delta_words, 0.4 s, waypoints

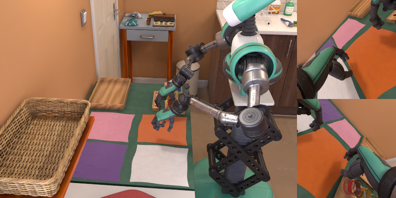R 98 916 1439, 0 100 0, -100 0 -10, 40, tips 15 19 124, 24 74 125, 7 74 125, -10 40 66, -22 39 60. L 80 925 1254, -1 100 0, 96 1 -27, 40, tips 15 -20 124, 24 -74 125, 6 -74 125, -10 -40 66, -22 -39 60. Base. Camera 1782, 0 52 86, 100 -1 0

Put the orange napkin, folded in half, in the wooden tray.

R down 15 near 1 tipaway 0 close 1t500499500i500500500m500499500r500499499l500499500 L down 7 cw 1t500500500i500500500m500500500r500500500l500500500 B500500500
